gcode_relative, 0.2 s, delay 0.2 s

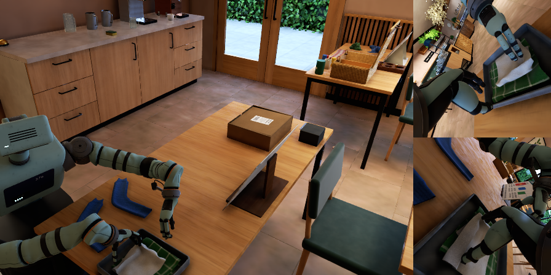R 643 102 62, 14 2 -99, -7 100 1, 81, tips 13 -9 103, 18 86 105, 4 88 106. L 712 236 105, 21 2 -98, -51 85 -9, 33, tips 9 -18 104, 18 -67 105, 3 -60 105. Base. Camera 1350 -315 968, -57 65 -50, 75 67 2

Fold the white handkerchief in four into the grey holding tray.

T1 G91 G1 X0.3 Y0.1 Z-2.7
T2 G91 G1 X0.0 Y0.0 Z0.0 A0.0 B0.0 C0.0 S32.4
